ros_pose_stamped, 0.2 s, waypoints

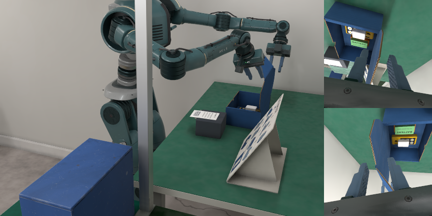R 545 -32 268, 27 53 -81, -96 5 -29, 35. L 590 312 202, -4 -52 -85, 100 -5 -1, 35. Base. Camera 730 -1565 753, -33 86 -39, 93 36 0
right_pose: {position: {x: 0.5447, y: -0.0319, z: 0.2684}, orientation: {x: -0.682, y: 0.662, z: 0.089, w: 0.299}}
right_gripper: {position: 0.0350}
left_pose: {position: {x: 0.5897, y: 0.3122, z: 0.2021}, orientation: {x: 0.695, y: 0.666, z: -0.201, w: 0.183}}
left_gripper: {position: 0.0346}
base: {forward: 0.0000, left: 0.0000, turn_left: 0.000}

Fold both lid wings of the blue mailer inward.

right_pose: {position: {x: 0.5684, y: -0.0453, z: 0.2413}, orientation: {x: -0.663, y: 0.696, z: 0.171, w: 0.218}}
left_pose: {position: {x: 0.5900, y: 0.3058, z: 0.1924}, orientation: {x: 0.695, y: 0.665, z: -0.201, w: 0.186}}
base: {forward: -0.0001, left: 0.0000, turn_left: 0.000}
